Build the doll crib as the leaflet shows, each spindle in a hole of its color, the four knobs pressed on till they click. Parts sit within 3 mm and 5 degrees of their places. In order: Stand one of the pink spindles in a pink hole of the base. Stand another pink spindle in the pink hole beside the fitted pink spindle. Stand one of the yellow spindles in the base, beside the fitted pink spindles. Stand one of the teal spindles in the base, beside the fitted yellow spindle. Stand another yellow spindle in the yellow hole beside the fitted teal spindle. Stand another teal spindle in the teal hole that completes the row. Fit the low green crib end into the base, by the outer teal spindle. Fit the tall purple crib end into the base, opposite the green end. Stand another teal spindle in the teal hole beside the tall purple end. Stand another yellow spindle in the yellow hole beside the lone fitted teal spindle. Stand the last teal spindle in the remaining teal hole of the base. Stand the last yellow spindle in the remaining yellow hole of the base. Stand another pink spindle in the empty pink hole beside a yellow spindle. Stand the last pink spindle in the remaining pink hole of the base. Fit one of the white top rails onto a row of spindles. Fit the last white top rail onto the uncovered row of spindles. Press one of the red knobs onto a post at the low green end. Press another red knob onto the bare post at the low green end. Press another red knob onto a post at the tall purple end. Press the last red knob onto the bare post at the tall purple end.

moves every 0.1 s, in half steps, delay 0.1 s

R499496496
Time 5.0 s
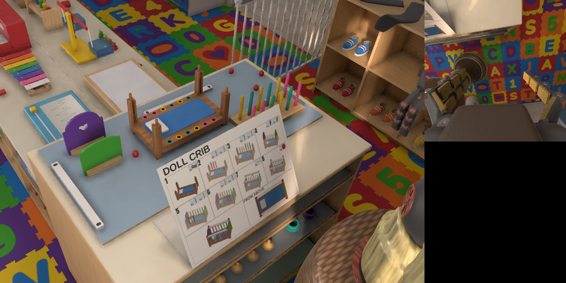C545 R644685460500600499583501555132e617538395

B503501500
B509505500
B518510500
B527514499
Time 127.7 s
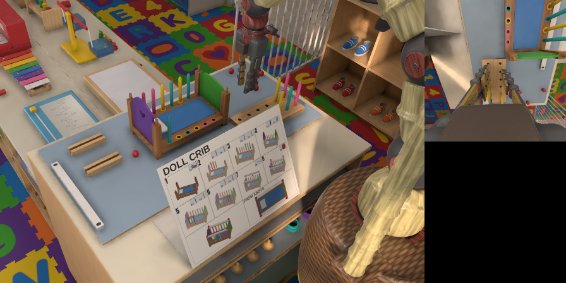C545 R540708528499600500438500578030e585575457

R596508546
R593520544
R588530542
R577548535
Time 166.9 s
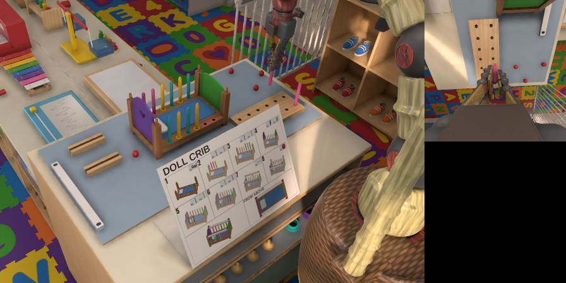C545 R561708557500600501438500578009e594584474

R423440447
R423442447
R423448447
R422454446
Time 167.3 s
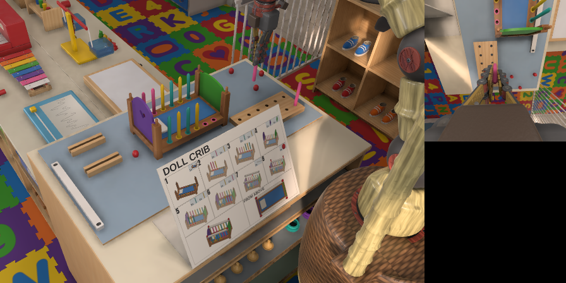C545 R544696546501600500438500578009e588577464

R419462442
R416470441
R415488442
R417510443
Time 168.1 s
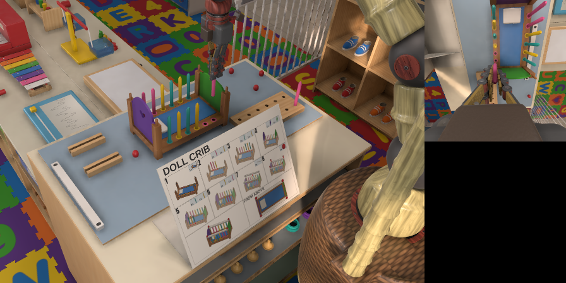C545 R510699523501600500438501578009e573578454

R485580488
R495568493
R501548497
R502528499
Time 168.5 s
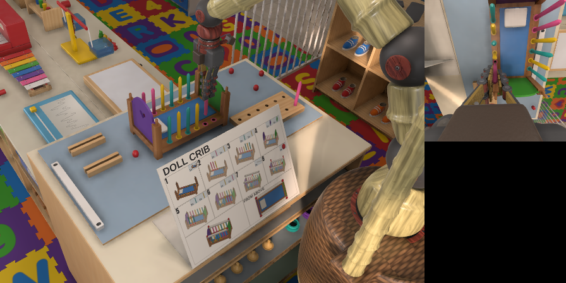C545 R506715520501600500438501578009e567585458

R504516499
hold
hold
hold
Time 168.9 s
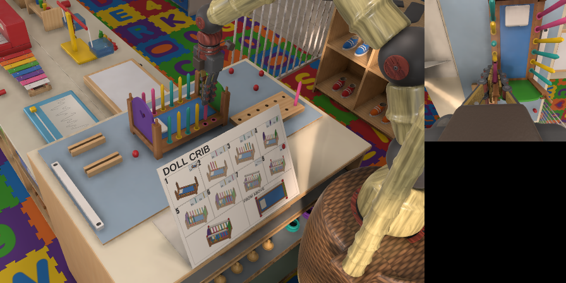C545 R506719520500600500438500578009e566587459

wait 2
R505496502
hold
R504496500
hold
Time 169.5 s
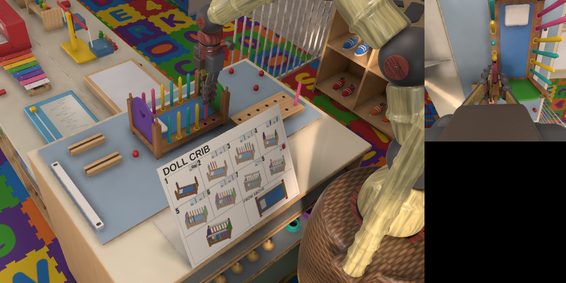C545 R506719521500600500438500578009e566587459

hold
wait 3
R502504499
R502514499
R502520499
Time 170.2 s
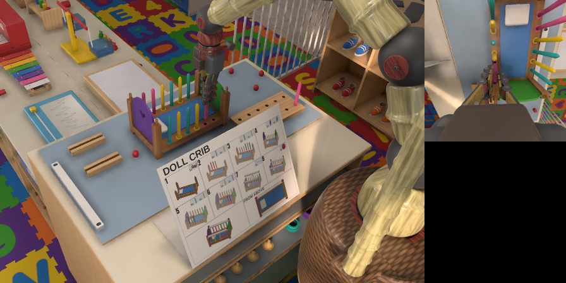C545 R506720521500600500438500578009e566587459

R502522499
R504520499
R504520499
R504520499
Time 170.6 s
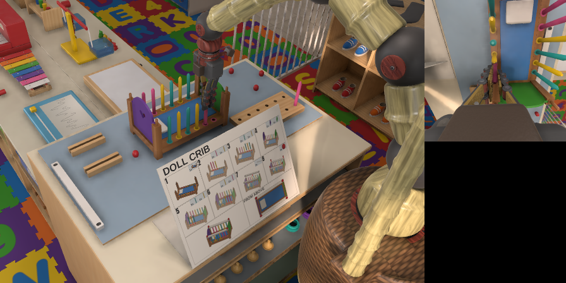C545 R506725521500600500438500578009e564590461

R504522499
R506526498
R506528498
R505528496
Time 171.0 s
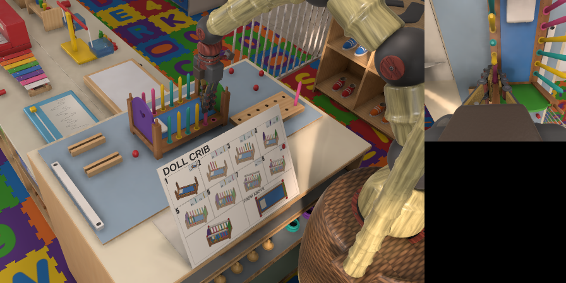C545 R506728521500600500438500578009e563592462

R505526496
hold
hold
R506510498
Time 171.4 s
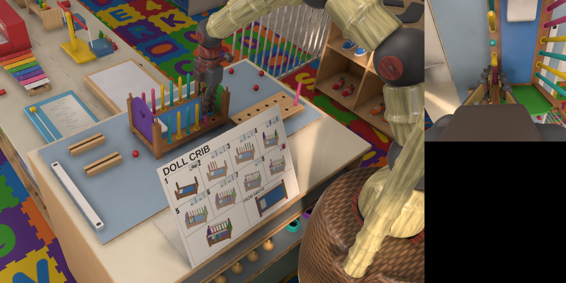C545 R506730521500600500438500578009e562593463

R504506499
R504502499
R504500499500500500512
hold
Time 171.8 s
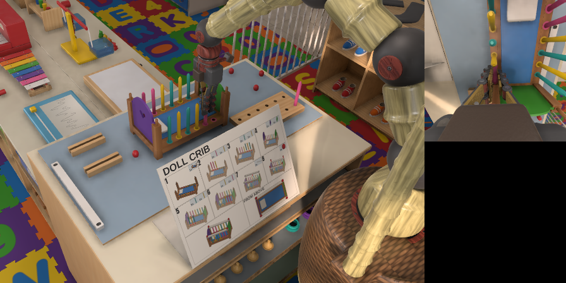C545 R506730521500600500438501578009e562593463

hold
hold
R504496499
hold
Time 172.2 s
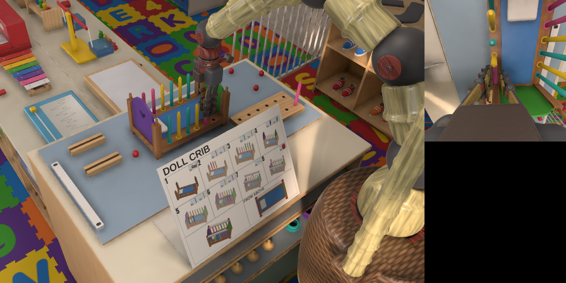C545 R506731521501600500438501578021e562593463

R504492499
R504486499
R502474499
R504454500
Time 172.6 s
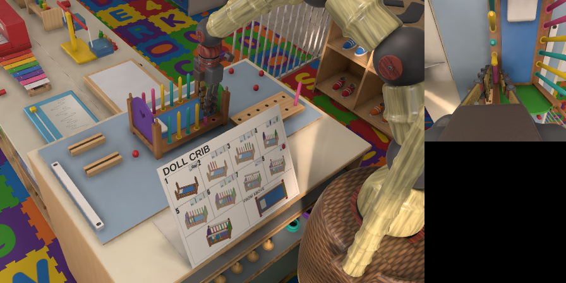C545 R507729521500600500438500578021e563592462

R511436502
R529426510
R550426520500500500509
R571440531
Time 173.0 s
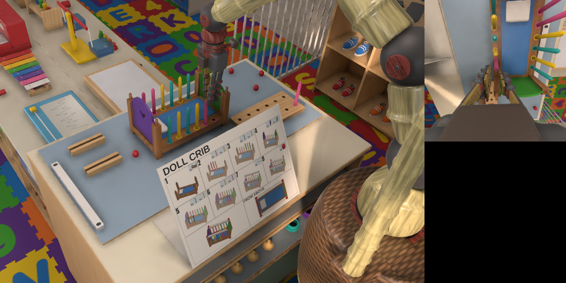C545 R510716522500600500438500578021e567586459

R587456538
R594470542
R596478541
R598486541
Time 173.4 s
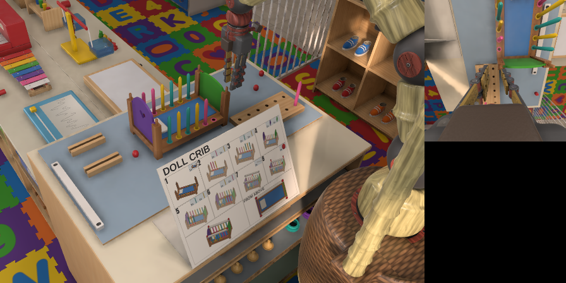C545 R529707531500600500438500578030e578579459

R598492541
R598496541
R599498542
R599502542
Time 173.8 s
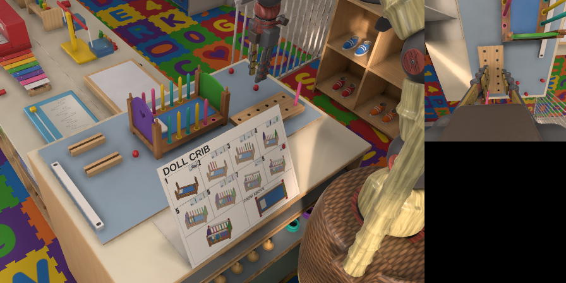C545 R550706540500600500438500578030e588577462

R596506541
R596512541
R594516542
R594524540
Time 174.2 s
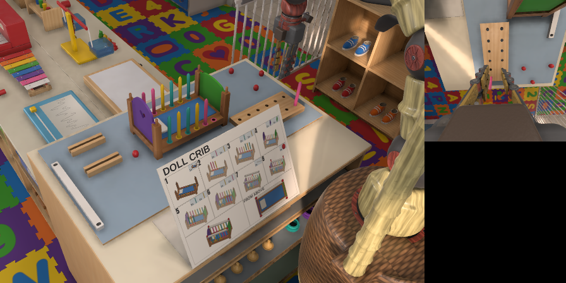C545 R571709549499600499438500578030e597578467

R589532538
R573548531
R555558522
R529564510
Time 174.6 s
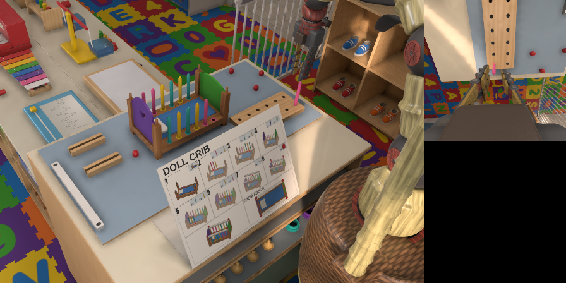C545 R588718557499600499438500578030e604583475

R510564503
R499558498
R499550496
R499534496
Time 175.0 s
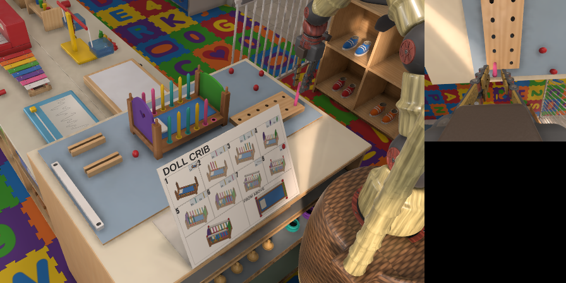C545 R591732559500600499438500578030e605591481

R500520496
R499506498
hold
hold
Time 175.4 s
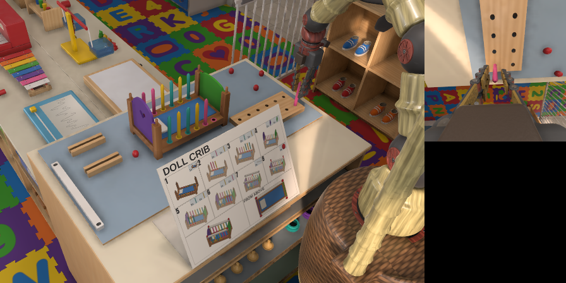C545 R591736559500600500438500578030e605594484

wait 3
R498496494
R496496495
hold
hold
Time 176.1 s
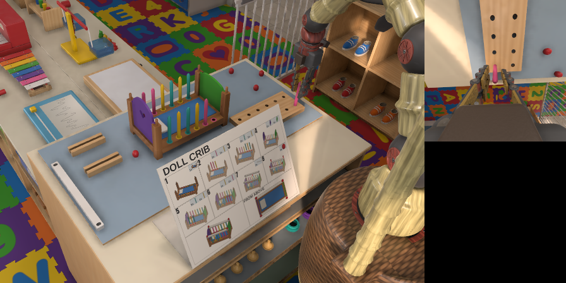C545 R590736558500600500438500578030e604594483

hold
R501496497500500500470
hold
hold
R499496496
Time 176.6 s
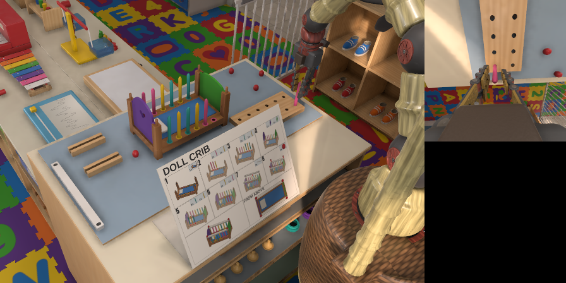C545 R590736558500600500438500578030e604594483

hold
hold
hold
hold
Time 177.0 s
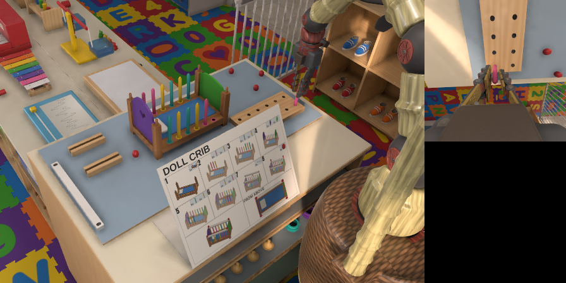C545 R590736558500600500438500578016e604594483

hold
hold
R499492498
R499480498
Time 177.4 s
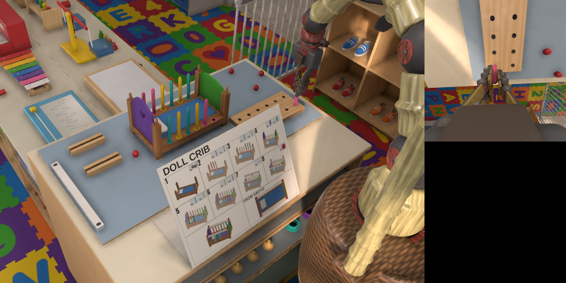C545 R590736558500600500438500578009e604594483

R499466496
R499452496
R488442492
R467436485
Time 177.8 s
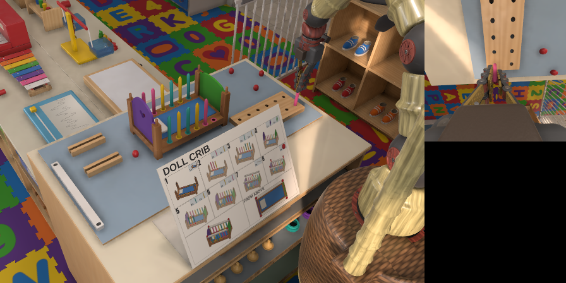C545 R590730558500600500438500578009e605590481

R445436473
R428434467
R418434464
R416436463
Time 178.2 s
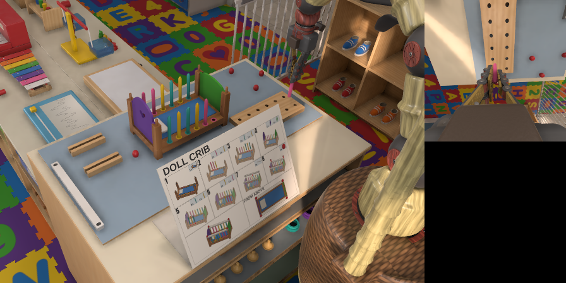C545 R579717554500600500438500578009e601583473

R416440463
R413442462
R411442462
R411446462
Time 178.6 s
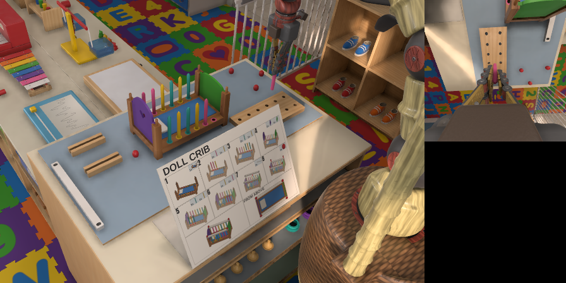C545 R561704546501600500438500578009e594577464

R411448462
R411450460
R408456459
R408464459
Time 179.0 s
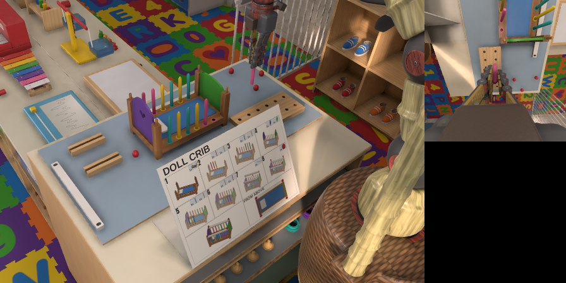C545 R541693538501600500438500578009e588573457

R411478460
R418500464
R434528471
R453558481
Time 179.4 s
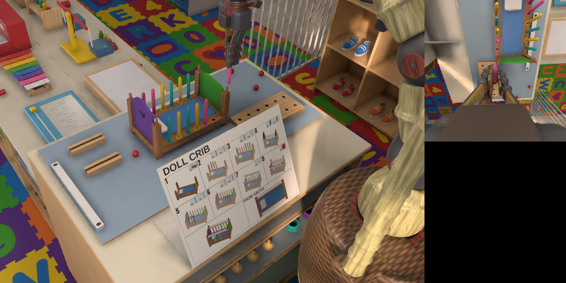C545 R521689529501600500438501578009e580574454

R472580487
R489590493
R497584497
R504572499
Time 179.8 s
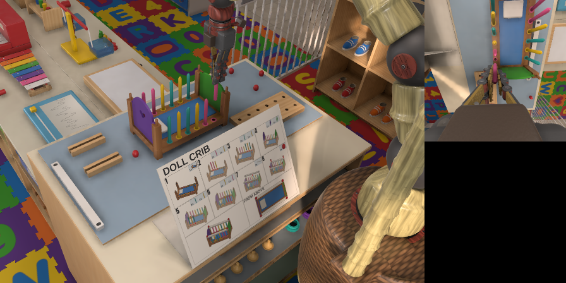C545 R513705526501600500438501578009e572581458

R504552500
R504532499
R504514499
R504504499
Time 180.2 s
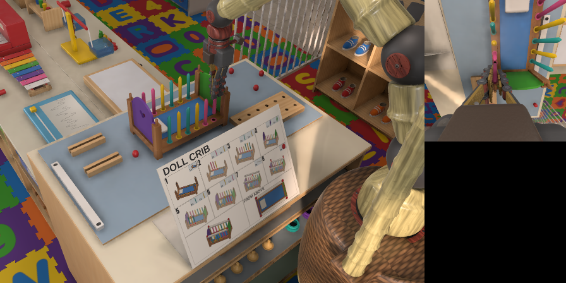C545 R513718526500600500438500578009e569586461

hold
hold
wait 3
R504496500
R505496502
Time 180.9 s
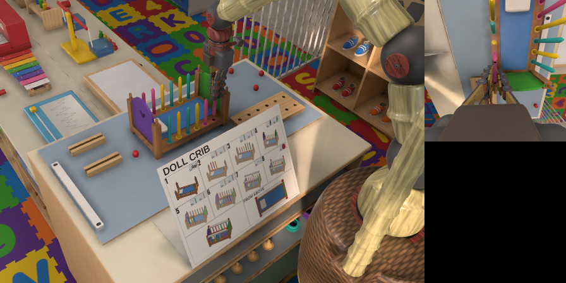C545 R513719526500600500438500578009e569587462

R504496500
hold
hold
hold
hold
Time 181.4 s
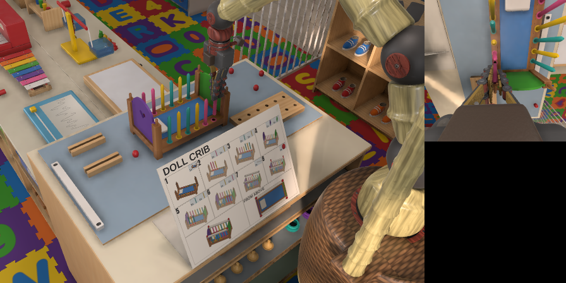C545 R514719526500600500438500578009e569587462

hold
R504504500499500503500
R504514500
R503524501499500503500
R503526501
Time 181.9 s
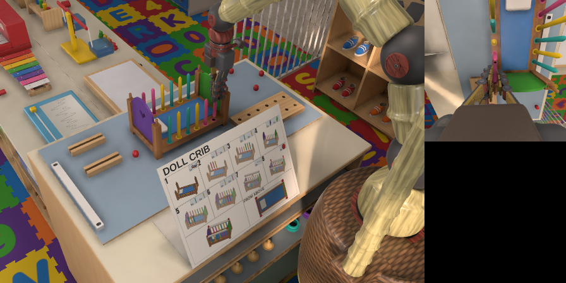C545 R514721526499600499438500578009e569588463

R502522499
R504518499
R504512499
R504512499
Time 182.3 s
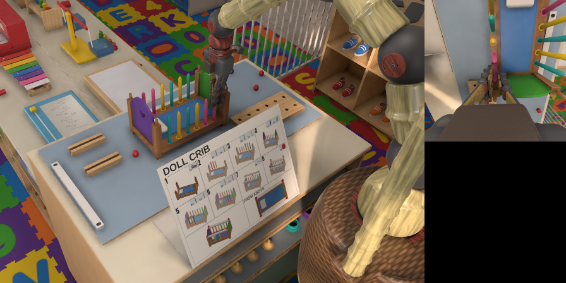C545 R514726527499600499438500578009e568590464

hold
hold
hold
R504512499
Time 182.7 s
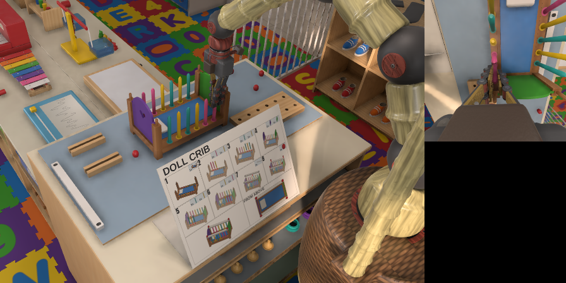C545 R514727527499600499438500578009e568591465

R504520499
R505526496
R505528496
R505524496
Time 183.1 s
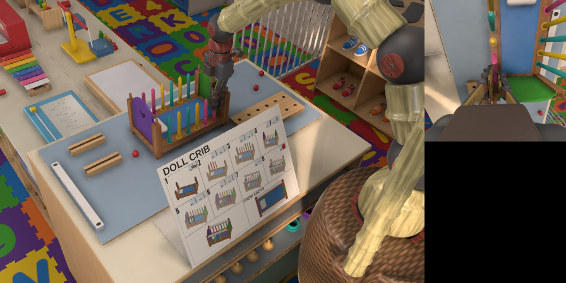C545 R514730527499600499438500578009e567592466

R505522496
hold
hold
R505526496
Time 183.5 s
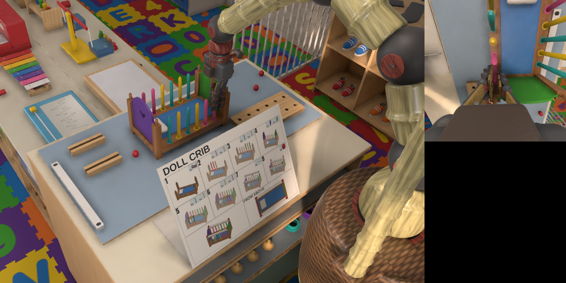C545 R514730527499600499438500578009e566593466

R507530495
R507532495
R507534495
hold
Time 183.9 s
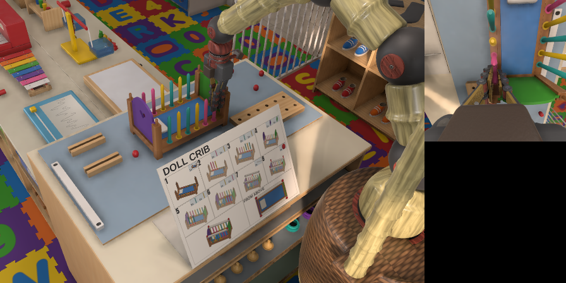C545 R514732527499600499438500578010e566594467

hold
R508512493
hold
R507510495
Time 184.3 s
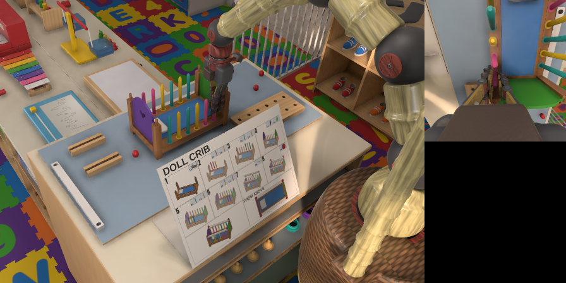C545 R514733527499600499438500578009e566595467

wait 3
R505508496
R504504499
R504502499
R504500499500500500512
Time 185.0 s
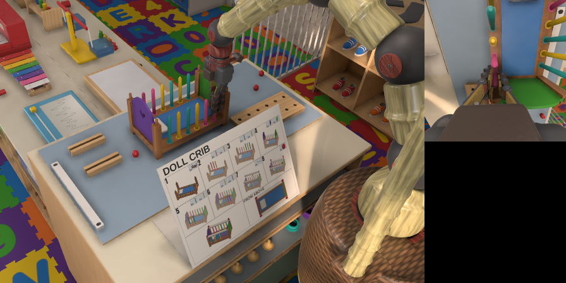C545 R514733527499600499438500578009e566594467

hold
R504500499
hold
hold
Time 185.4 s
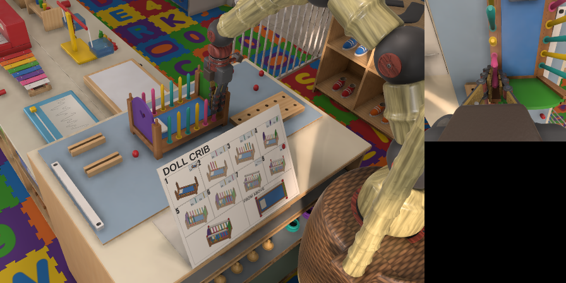C545 R514734527499600499438500578014e566595467

hold
R504492499
R502486499
R502476499
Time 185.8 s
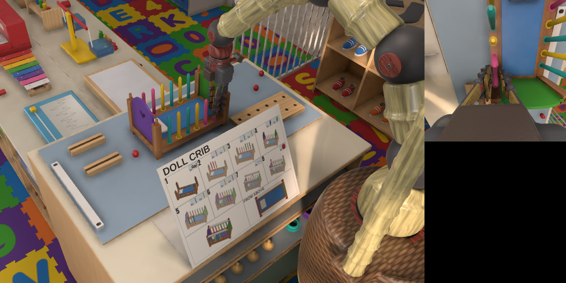C545 R514733527499600499438500578021e566594466

R502458499
R504440499
R503422501
R502416506
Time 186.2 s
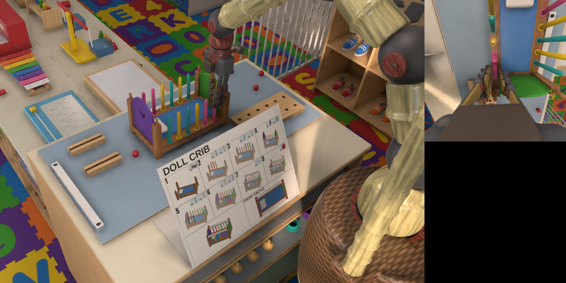C545 R514723527499600499438500578021e568590464

R501420519
R499432539500500500517
R496452565500502500500
R493470586
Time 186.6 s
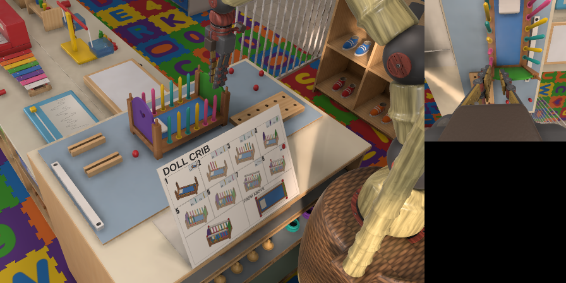C545 R513708533498600500438499578021e572584462

R493490596499502498500
R492504601
R494514598
R493522596
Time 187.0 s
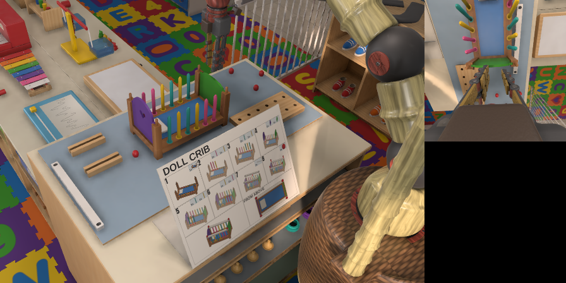C545 R511707554500600499439501579036e568594474

R493532592503502501500
R494544588
R496562576504502499500
R496576559
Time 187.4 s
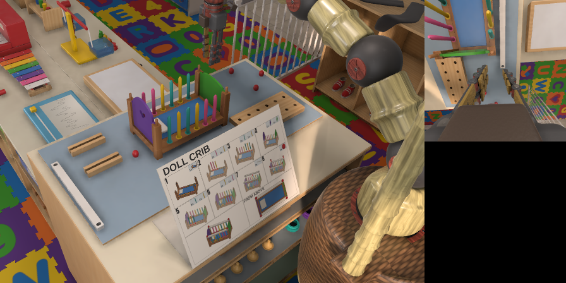C545 R509715574500600499439501580038e565614488

R498584535
R500582517
R502570506
R502552499
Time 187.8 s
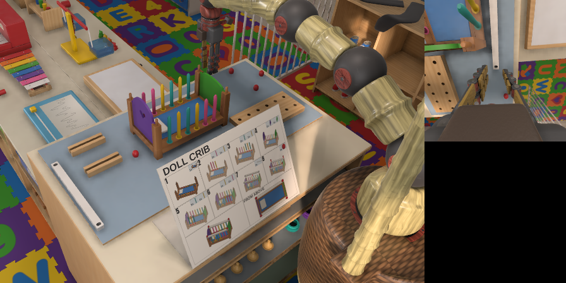C545 R508733582501600499440501580038e562634495

R503534497
R503522497
R503508497
hold
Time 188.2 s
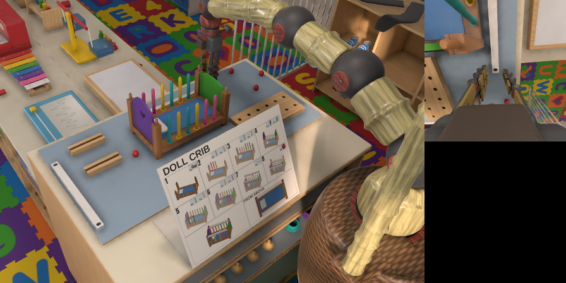C545 R508741582501600500440500580038e561639496

hold
hold
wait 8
R503506497
R502516495
